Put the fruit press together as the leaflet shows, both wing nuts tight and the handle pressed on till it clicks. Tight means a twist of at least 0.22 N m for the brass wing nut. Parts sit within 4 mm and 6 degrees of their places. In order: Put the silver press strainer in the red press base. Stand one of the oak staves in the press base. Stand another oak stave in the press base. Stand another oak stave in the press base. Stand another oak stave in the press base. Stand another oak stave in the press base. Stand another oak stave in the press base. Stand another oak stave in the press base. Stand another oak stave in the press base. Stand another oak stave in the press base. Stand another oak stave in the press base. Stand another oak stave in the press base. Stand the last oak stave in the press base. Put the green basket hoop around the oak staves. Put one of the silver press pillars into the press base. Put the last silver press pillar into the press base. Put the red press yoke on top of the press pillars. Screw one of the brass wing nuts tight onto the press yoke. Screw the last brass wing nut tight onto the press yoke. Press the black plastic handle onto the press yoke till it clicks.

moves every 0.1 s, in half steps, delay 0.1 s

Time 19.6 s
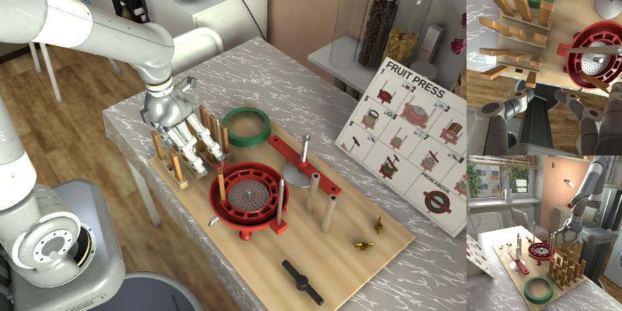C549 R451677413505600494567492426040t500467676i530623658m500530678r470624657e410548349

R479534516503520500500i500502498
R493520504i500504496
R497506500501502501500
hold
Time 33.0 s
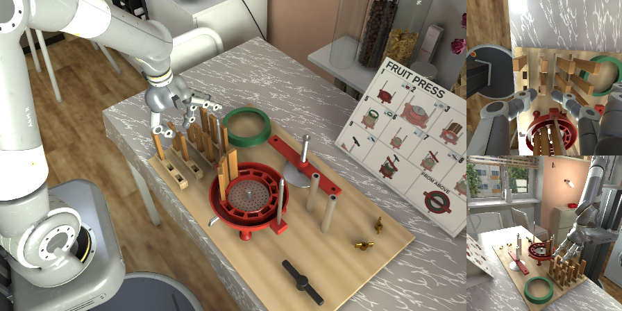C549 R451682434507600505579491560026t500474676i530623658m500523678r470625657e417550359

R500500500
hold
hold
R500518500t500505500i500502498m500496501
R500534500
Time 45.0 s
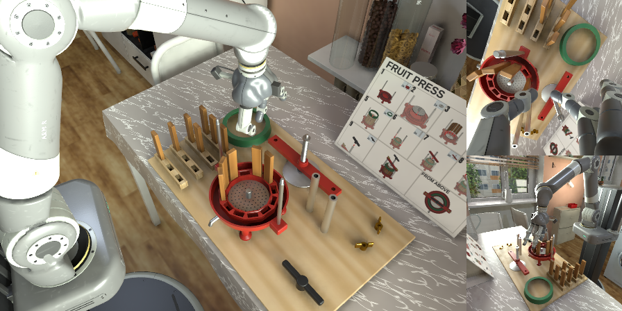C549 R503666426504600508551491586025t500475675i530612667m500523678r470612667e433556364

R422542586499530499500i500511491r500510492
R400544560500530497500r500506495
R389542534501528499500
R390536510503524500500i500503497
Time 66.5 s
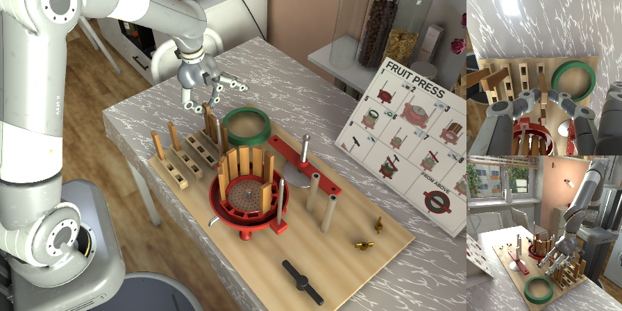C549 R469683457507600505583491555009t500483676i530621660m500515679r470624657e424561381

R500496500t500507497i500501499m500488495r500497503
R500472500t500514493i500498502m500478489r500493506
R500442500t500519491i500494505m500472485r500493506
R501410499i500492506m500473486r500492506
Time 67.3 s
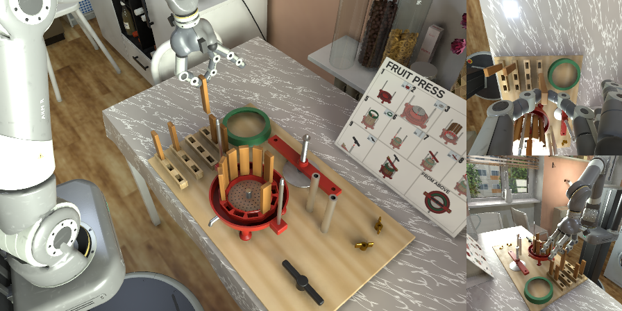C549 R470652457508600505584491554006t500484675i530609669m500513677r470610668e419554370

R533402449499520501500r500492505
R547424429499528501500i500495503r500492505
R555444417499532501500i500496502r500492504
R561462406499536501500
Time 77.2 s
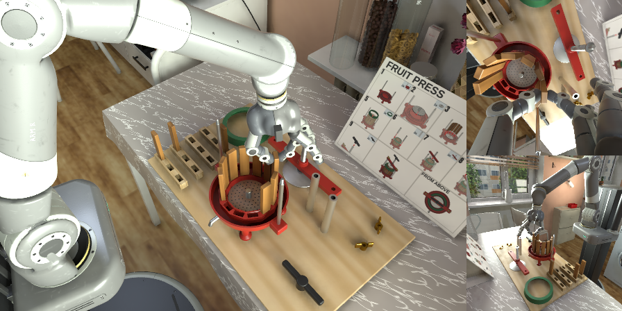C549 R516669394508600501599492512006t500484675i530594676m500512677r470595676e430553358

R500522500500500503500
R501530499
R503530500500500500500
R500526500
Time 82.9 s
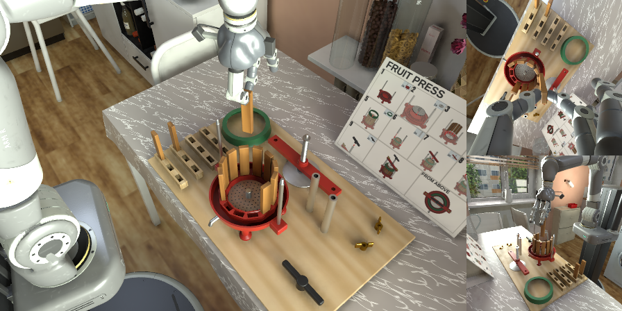C549 R501631405503600509531490595006t500484675i530595676m500513677r470597675e416548346

R515492387499452501500
R505516388499454501500
R497550405497462500500
R495580428499470499500
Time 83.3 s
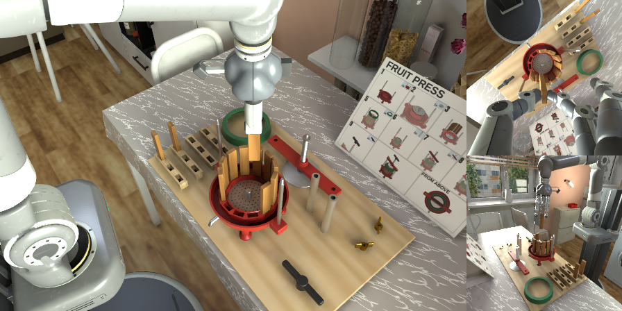C549 R502634382500600510497490599006t500484675i530594676m500513677r470595676e412547340

R496602455497482500500
R497610477499492501500
R497608492
R500594497
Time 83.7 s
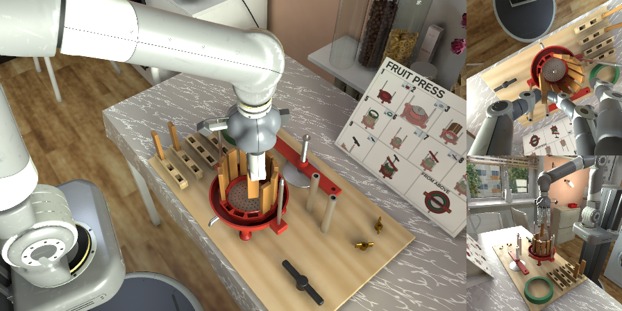C549 R501658375498600509487490599006t500484675i530594676m500513677r470595676e417548342

R500568500500500497500
R500544500
R497520500
hold
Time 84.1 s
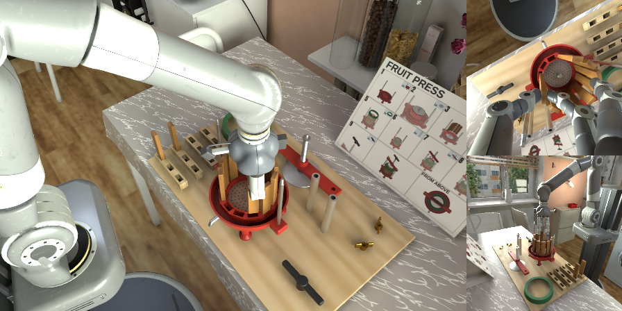C549 R501669375499600509487491599006t500484675i530594676m500513677r470595676e421549344

hold
R500500500
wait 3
R500504500499500501500
R500512500
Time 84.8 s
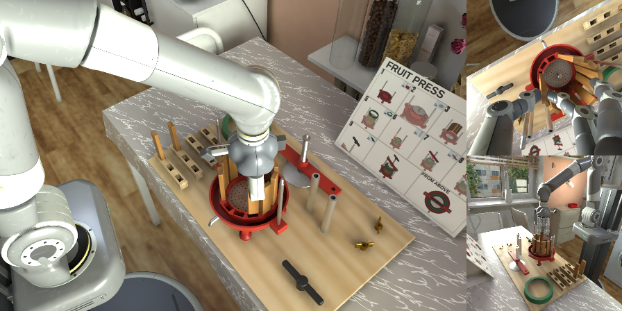C549 R501669375499600509487491599006t500484675i530594676m500513677r470595676e421549345

R501522501499500501500
R500530500
R500530500
R500526500
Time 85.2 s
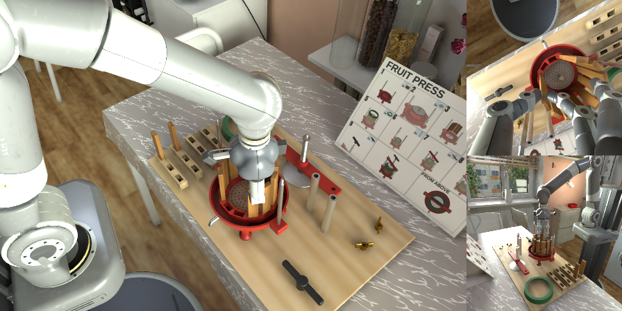C549 R501674375498600508487492599006t500484675i530594676m500513677r470595676e425550347

R500514500
hold
hold
hold
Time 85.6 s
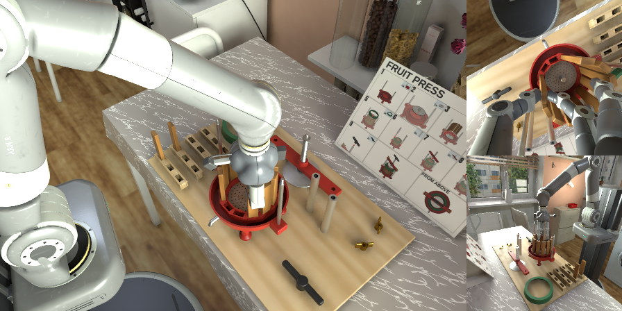C549 R501677375498600508487491599006t500483675i530594676m500513677r470595676e426550347

Rt500508497m500487495
R500500500t500499500m500499500
R500498500t500498500m500501500
R500494500t500497500m500502500
R500470500t500497500m500503500
R499440501500502500500t500494500i500509496m500508500r500509496
R489410509500506500500t500494500i500517491r500519490
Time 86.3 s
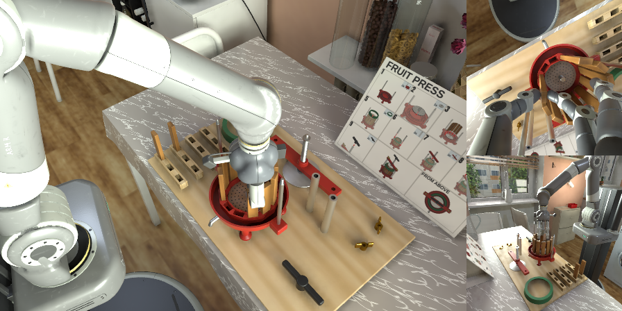C549 R501672375498600508488491599013t500480675i530594676m500516677r470595676e422549345

R475396523500510500500i500517491r500520489
R453410543500520500500t500497501i500516490r500516489
R430440560499530501500i500515489r500512491
R416476572499536501500i500511491m500501501r500509492
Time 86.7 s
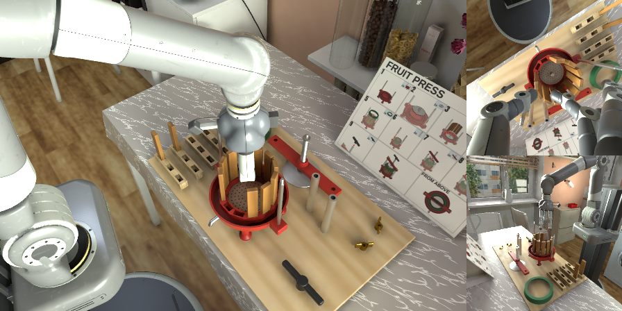C549 R493652382500600509500491600025t500475675i530614666m500522678r470616664e408547338

R411504578499538501500i500508493r500507494
R411524578501538501500
R413536578501538501500r500505496
R413544575501538501500
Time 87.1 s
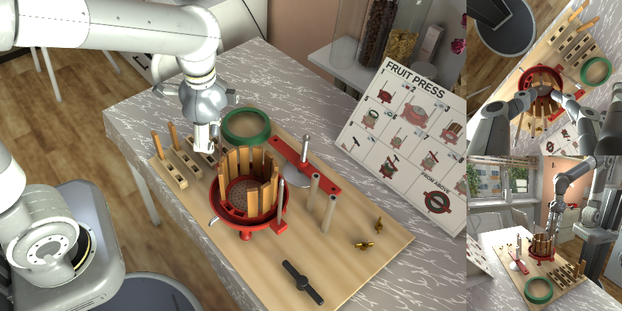C549 R474654399503600508529492595026t500474676i530624658m500524678r470621661e402547336

R415550573501536501500
R416552572501536501500r500501499
R418552573503536500500
R418554573503536500500
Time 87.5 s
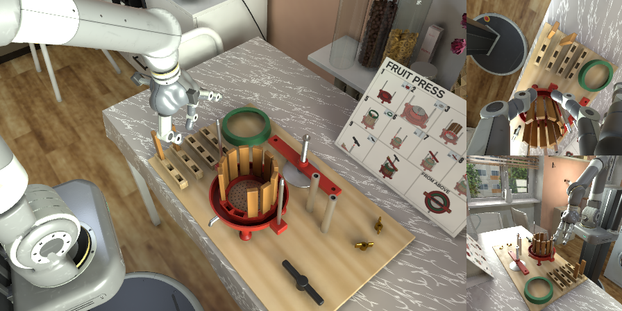C549 R455665416505600506555492583026t500474676i530624657m500523679r470625657e404547341

R418554571503534500500
R425552566501532501500
R436548558501528501500
R454540542503520500500
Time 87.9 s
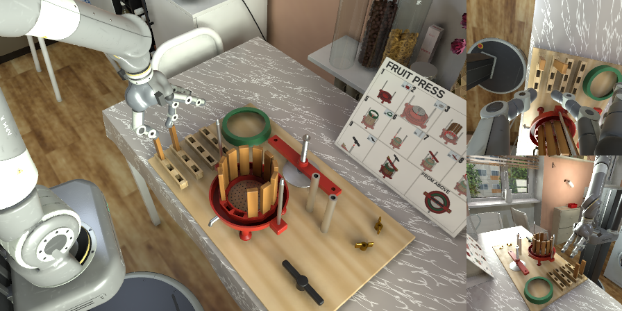C549 R438677431506600505574492566026t500474676i530624657m500523679r470625657e411549354

R471528524503512500500e503506531
R487514510
hold
hold
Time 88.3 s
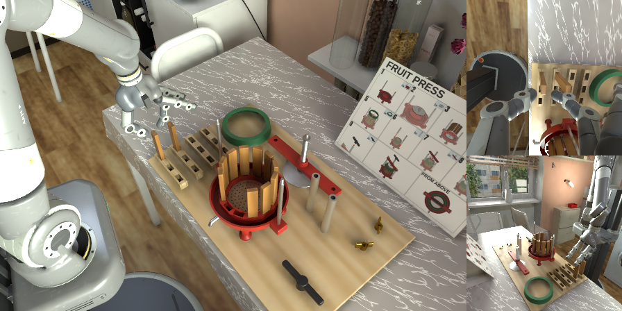C549 R432682436507600505579491560026t500474676i530624657m500523679r470625657e412549358

hold
hold
R500516500t500504500m500495500
R501532501t500505500m500494500
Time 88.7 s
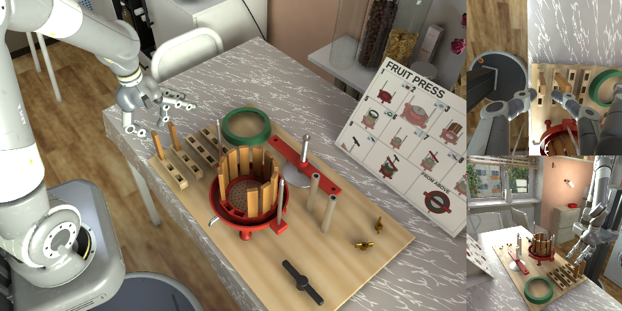C549 R433682436507600506579491560026t500474676i530624657m500523679r470625657e412550359

R501534501t500505500m500494500
R500526500t500505500m500494500
R500512500t500505500m500494500
Rt500505500m500494500
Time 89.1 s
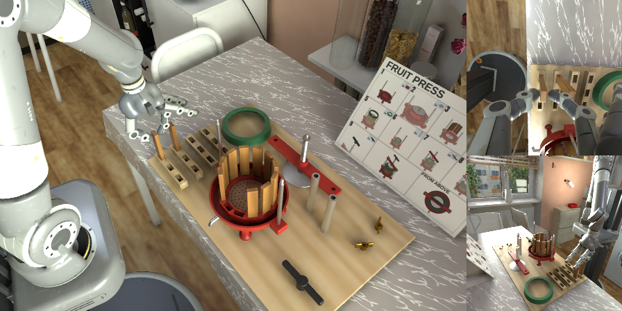C549 R433689436507600505579491560013t500480676i530624657m500516679r470625657e414551363

Rt500505500m500494499
R499494499t500503498m500493497r500499501
R500472500t500510496i500495505m500483492r500495504
R503442497t500516492i500493506m500473486r500493506
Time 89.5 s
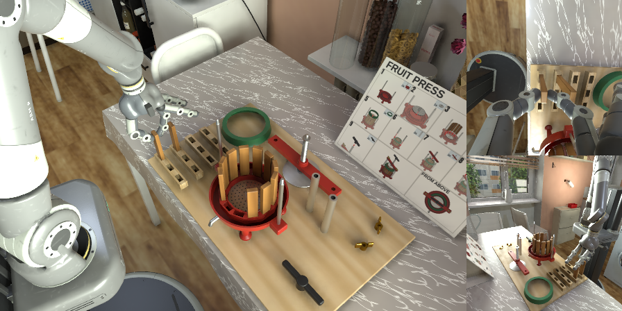C549 R433688436507600505579491560008t500482676i530624657m500513679r470625657e413550361

R517418483500496500500t500519491i500493506m500472485r500493506
R535410464500490500500i500492506r500492506
R553412448499486501500t500518492i500492506m500472485r500492506
R564420437497484500500i500492506r500492506
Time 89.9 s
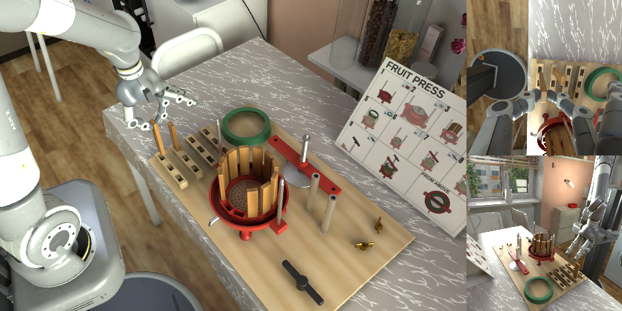C549 R438670430507600507576491564005t500483675i530616664m500512678r470616664e406547345

R571430432497484500500i500492505r500492505
R574434430497484500500i500492505r500492505
R577438427499482499500i500493504r500493504
R577442424499482499500i500493504r500493504
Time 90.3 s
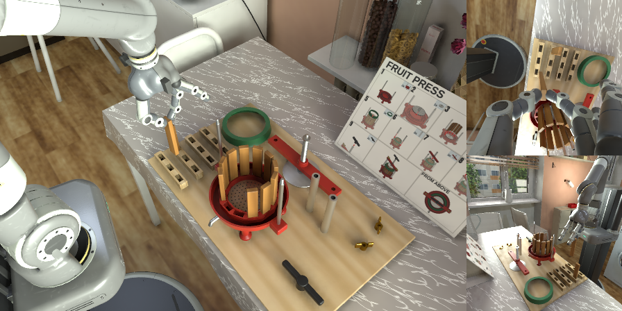C549 R453654415506600507567491574005t500483675i530606671m500512678r470606671e398547333

R578446422497482500500
R581450422497480500500i500495502r500495503
R584458420497480500500
R585468415497480500500i500497501r500497501
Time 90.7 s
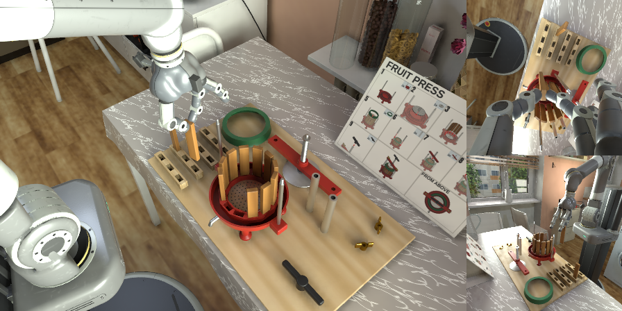C549 R470642398505600508555490583005t500483675i530599674m500512678r470600674e396547329

R584492417497480500500i500496502r500499500
R579520421499482499500
R566560438499486499500r500497501
R545590457499490499500
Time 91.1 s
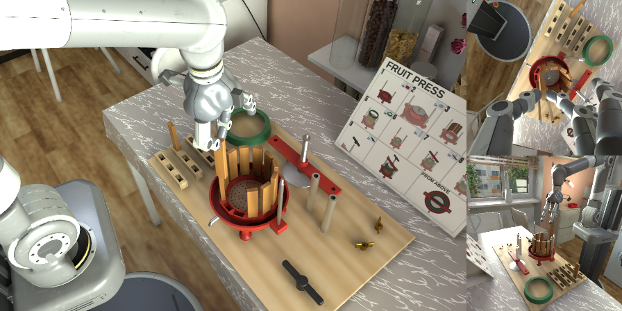C549 R488643381504600509542490590005t500483675i530595676m500512678r470598675e402547333

R525602477
R507596490499498499500
R500574497
R500548500
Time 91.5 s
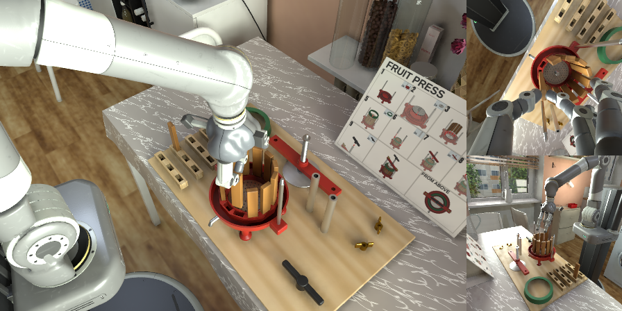C549 R492664376502600508538492592005t500483675i530595677m500512678r470595676e411547340

R499524499
R497506500
hold
hold
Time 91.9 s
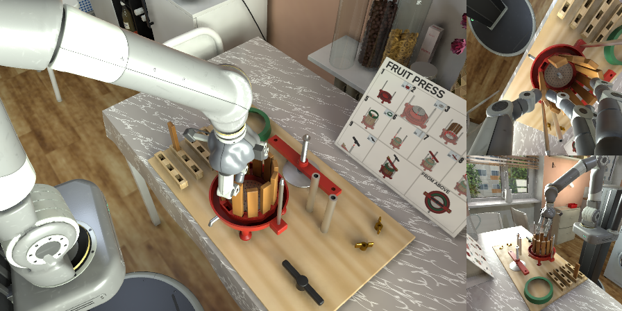C549 R492669376503600508539491592005t500483675i530595677m500512678r470595676e412547340

hold
R500488500501500499500
R500478500
R500484500501500499500
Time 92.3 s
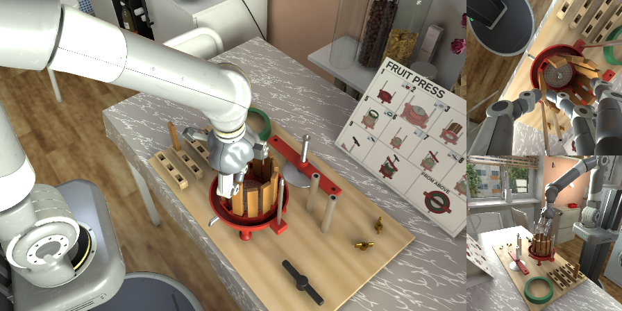C549 R492667376504600509539491592005t500483675i530595677m500512678r470595676e410547339

hold
hold
hold
hold
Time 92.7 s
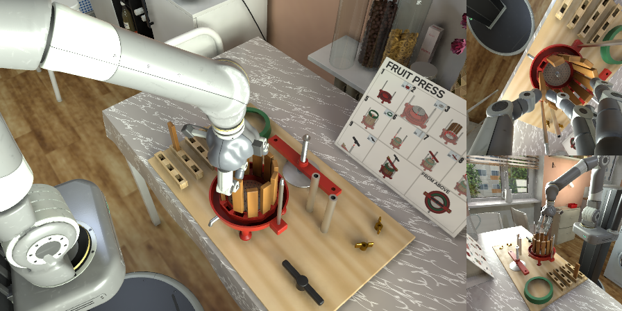C549 R492666376504600509539490592005t500483675i530595677m500512678r470595676e410547339

R500504500499500499500
R499512499
R499522499
R500530500
R500532500
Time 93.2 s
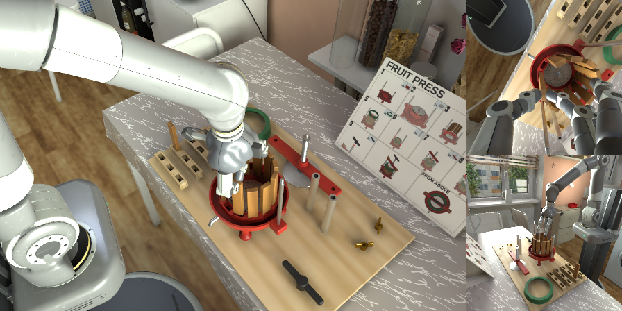C549 R492669376505600508538490592005t500483675i530595677m500512678r470595676e412547340

R499526499
R499514499
hold
hold
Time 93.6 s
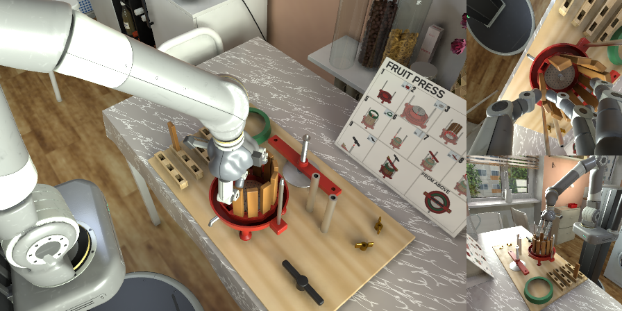C549 R492674376505600508538490592005t500483675i530595677m500512678r470595676e414547342

hold
Rt500509497m500485494
R501498501t500499500m500499500
Rt500498500m500501500
R500492500t500497500m500503500
R499470499t500497499m500503499
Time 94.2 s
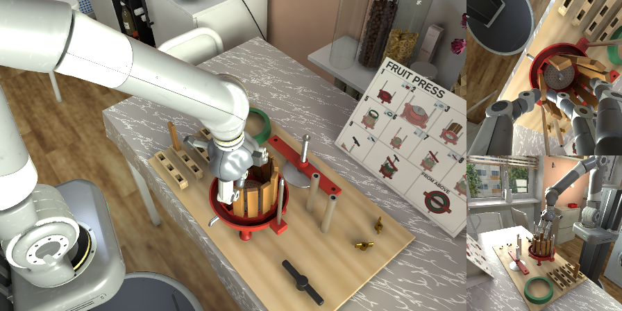C549 R492674376505600508538491592009t500481676i530595677m500514679r470595676e414547341

R497444503t500493500i500509496m500509500r500508496
R486424520500504500500t500495500i500517491r500519490
R472416540500508500500t500496501i500521487m500507500r500520488
R456430563499514501500i500519487r500516489
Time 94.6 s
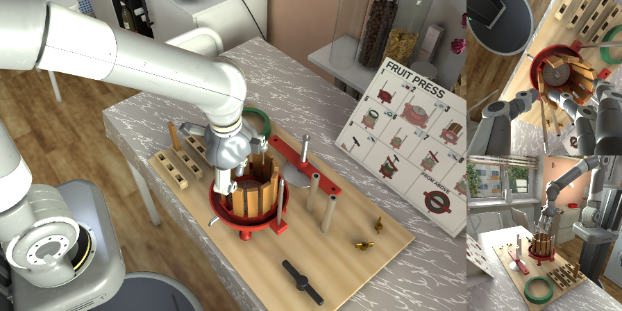C549 R490660379506599509540490591022t500476675i530606671m500522678r470607670e405547335

R440454582500518503500r500511492
R435478593500520503500t500499500i500509493r500510492
R432496593499520501500i500505496
R431506594501520501500
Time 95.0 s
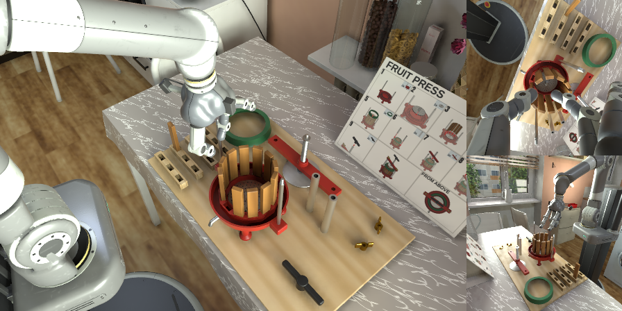C549 R477651397506600507553491584025t500475676i530622659m500524678r470622660e402546335

R431514594501520501500r500502498
R434520592501520501500
R435526593501520501500
R435534590501520501500
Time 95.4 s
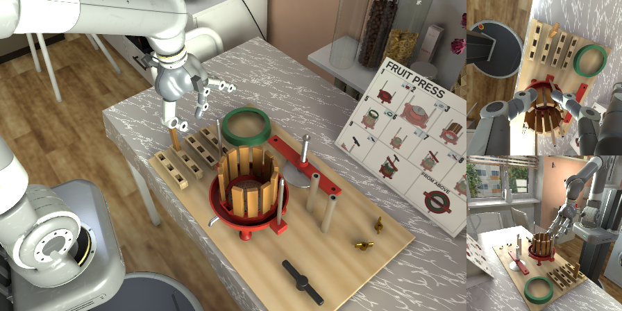C549 R462655418507600506566491575026t500474676i530624657m500524678r470624657e406547342

R438542587501520501500
R440554582501518501500
R447566572503514500500
R461576554504512501500
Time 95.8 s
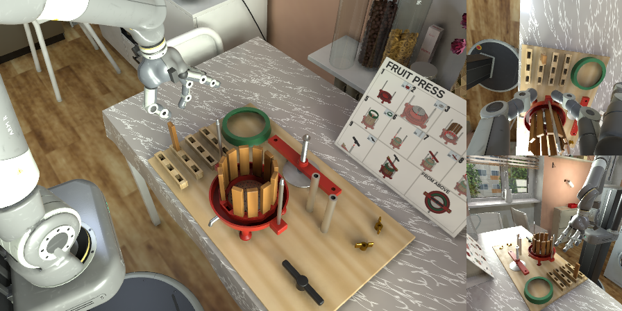C549 R449666437507600504576492564026t500474676i530624657m500524678r470624657e413549356

R474576536504508501500e516516558
R488562519
R494542506
R501522499
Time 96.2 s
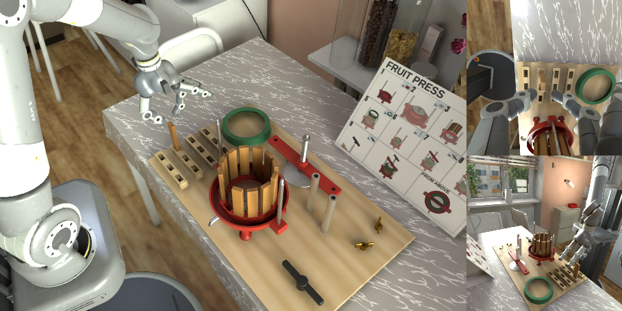C549 R443680444507600505579492560026t500474676i530624657m500524678r470624657e416552366

hold
hold
R501498499500502500500
hold
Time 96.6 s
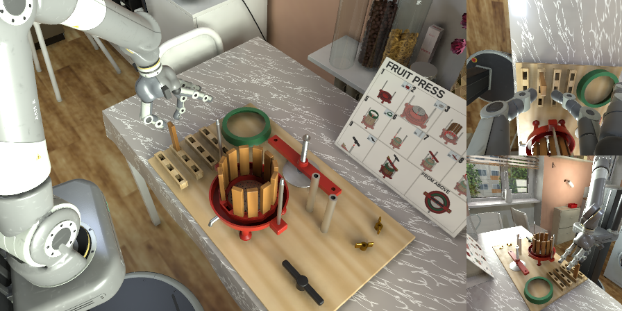C549 R444682444507600505579491560026t500474676i530624657m500524678r470624657e416552366

R500500500
hold
hold
R501516501t500504500m500496500
R501532501500498500500t500505500m500495500
